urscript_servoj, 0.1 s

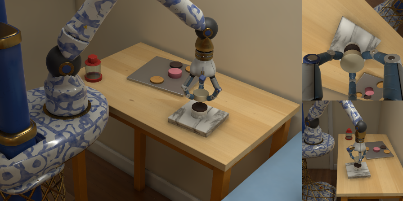R joints 30 28 -12 103 8 50 -142, 409 -294 101, -1 0 -100, -9 100 0, 51, tips 0 -34 137, 29 16 137, -29 16 137. Torso joints 544. Base. Camera -833 -1160 983, 64 57 -52, 67 -74 2
servoj([0.5312, 0.4933, -0.2140, 1.7969, 0.1309, 0.8718, -2.4703])
rq_move(164)
set_thumb([0.000, -0.034, 0.137])
set_index([0.029, 0.016, 0.137])
set_middle([-0.029, 0.016, 0.137])
set_torso([0.544])
set_base([0.000, 0.000, 0.0000])

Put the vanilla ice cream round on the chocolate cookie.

servoj([0.5336, 0.5047, -0.2111, 1.8009, 0.1337, 0.8568, -2.4722])
rq_move(191)
set_thumb([0.000, -0.030, 0.136])
set_index([0.025, 0.014, 0.136])
set_middle([-0.025, 0.014, 0.136])
